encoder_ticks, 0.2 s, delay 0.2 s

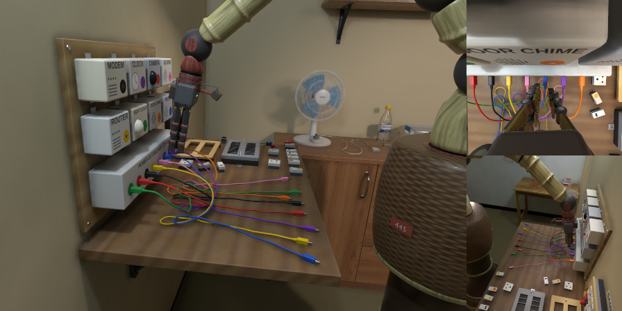R joints 33 37 21 71 2 39 -9, 666 -407 152, 17 -8 -98, -44 -90 0, 18. Torso joints 316. Base. Camera 859 451 405, -38 -87 -31, -92 38 4
2426,2471,2289,2853,2074,2497,1946,18,316,0,0,2048

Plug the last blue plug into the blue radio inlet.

2439,2362,2321,2952,2167,2510,1536,18,316,0,0,2048
